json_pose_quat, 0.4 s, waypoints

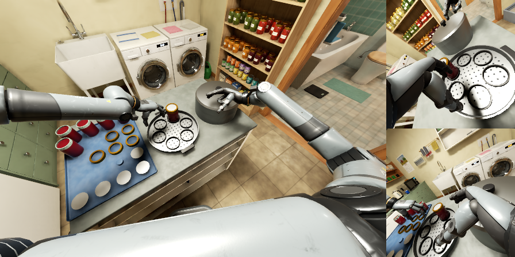R 586 -186 202, -16 89 -42, 98 18 0, 96, tips 17 -13 122, 29 104 124, 6 107 124, -13 40 67. L 584 122 132, 1 1 -100, -60 80 0, 81, tips 16 2 123, 28 -95 125, 6 -96 125, -13 -40 66. Camera 122 -12 644, 58 -9 -81, -15 -99 0
{"right": {"position": [0.586, -0.186, 0.202], "rotation": [0.413, -0.538, -0.648, -0.346], "gripper": 0.096, "thumb": [0.017, -0.013, 0.122], "index": [0.029, 0.104, 0.124], "middle": [0.006, 0.107, 0.124], "ring": [-0.013, 0.040, 0.067]}, "left": {"position": [0.584, 0.122, 0.132], "rotation": [0.006, -0.317, 0.948, 0.003], "gripper": 0.081, "thumb": [0.016, 0.002, 0.123], "index": [0.028, -0.095, 0.125], "middle": [0.006, -0.096, 0.125], "ring": [-0.013, -0.040, 0.066]}}

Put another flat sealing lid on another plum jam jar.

{"right": {"position": [0.586, -0.185, 0.202], "rotation": [0.412, -0.539, -0.648, -0.346], "index": [0.029, 0.106, 0.123], "ring": [-0.013, 0.041, 0.066]}, "left": {"position": [0.508, 0.193, 0.086], "rotation": [0.003, -0.515, 0.857, 0.001], "thumb": [0.017, 0.002, 0.123], "middle": [0.006, -0.095, 0.125], "ring": [-0.013, -0.040, 0.067]}}
